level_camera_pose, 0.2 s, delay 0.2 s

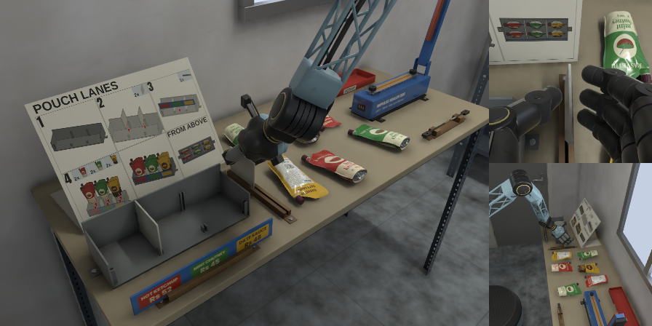R -4 548 849, -37 70 61, 82 -7 57, 20, tips 0 -22 176, 30 21 178, 0 21 178, -30 20 178. Base. Camera 642, 0 56 83, 100 0 0
R499637462463570561582493557020t500500500i500500500m500500500r500500500 B500500500

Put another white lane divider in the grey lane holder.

R499644462463570560582494558003t500509497i500494499m500495499r500494499
